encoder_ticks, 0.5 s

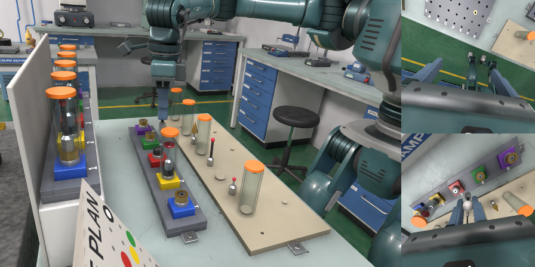R joints 91 40 -97 79 -87 85 -116, 546 -245 981, -1 0 -100, -44 -90 0, 20. L joints -25 131 40 116 126 -81 46, 370 250 1159, 0 0 -100, 0 -100 0, 110. Torso joints 438. Base. Camera 794 304 1213, -49 -76 -42, -86 51 8
3088,2506,947,2941,1054,3011,731,20,1766,3535,2509,3371,3487,1121,2576,110,438,0,0,2048

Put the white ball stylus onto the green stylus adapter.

3071,2543,944,2884,1047,2997,226,17,1763,3534,2507,3375,3483,1126,2577,110,441,0,0,2048
